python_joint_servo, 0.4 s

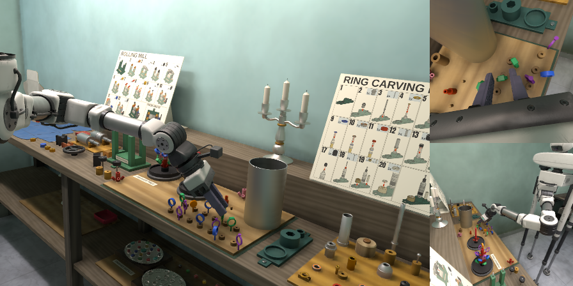R joints -44 83 100 124 117 48 155, 678 -254 57, 30 -57 -77, -89 -46 0, 29. Torso joints 683. Camera -34 -705 461, 80 54 -27, 58 -81 7
arm.servo_j([-0.764, 1.447, 1.745, 2.158, 2.044, 0.845, 2.708])
arm.gripper.move(0.029)
torso.move(0.683)

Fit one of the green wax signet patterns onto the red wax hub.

arm.servo_j([-0.764, 1.421, 1.784, 2.140, 2.085, 0.824, 2.710])
